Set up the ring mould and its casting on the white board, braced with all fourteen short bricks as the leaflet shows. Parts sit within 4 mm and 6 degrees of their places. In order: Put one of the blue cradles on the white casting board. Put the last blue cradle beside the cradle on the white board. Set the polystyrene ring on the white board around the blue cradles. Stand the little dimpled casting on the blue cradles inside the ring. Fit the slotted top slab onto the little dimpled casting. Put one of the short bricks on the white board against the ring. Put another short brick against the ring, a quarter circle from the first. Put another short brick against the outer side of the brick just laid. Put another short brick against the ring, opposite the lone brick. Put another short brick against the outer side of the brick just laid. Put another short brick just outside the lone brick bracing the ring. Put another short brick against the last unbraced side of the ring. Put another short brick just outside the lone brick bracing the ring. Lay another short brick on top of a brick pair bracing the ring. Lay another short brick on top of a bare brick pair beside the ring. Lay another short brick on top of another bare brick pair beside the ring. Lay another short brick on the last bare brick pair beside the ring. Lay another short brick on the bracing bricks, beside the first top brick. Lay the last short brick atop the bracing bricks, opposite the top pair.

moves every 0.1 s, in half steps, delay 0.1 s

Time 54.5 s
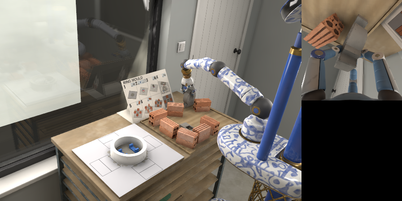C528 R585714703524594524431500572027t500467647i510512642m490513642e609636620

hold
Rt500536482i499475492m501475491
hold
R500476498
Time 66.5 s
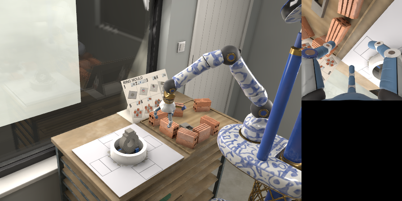C528 R537704583504596529430523433091t500446647i546527647m454527647e602597563

R557514542501562485500
R557514542499562486500
R555512540500562488500
R553514542498562488500
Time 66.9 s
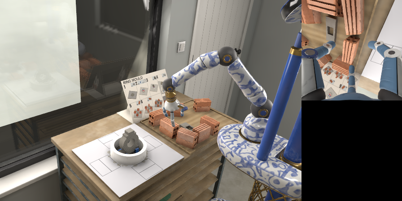C528 R550706592525594522410531470091t500446647i546527647m454527647e599599566

R553514542495562487500
R554512544494562489500
R554514544492562489500
R554514544492560491500
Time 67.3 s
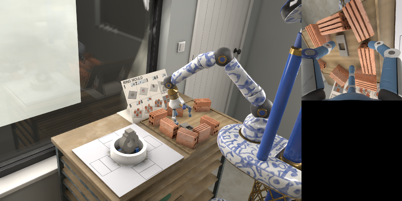C528 R561709600539592504408538511091t500446647i546527647m454527647e598603573

R552514545490560492500
R552512545490562492500
R552514547491562494500
R552518547489560496500
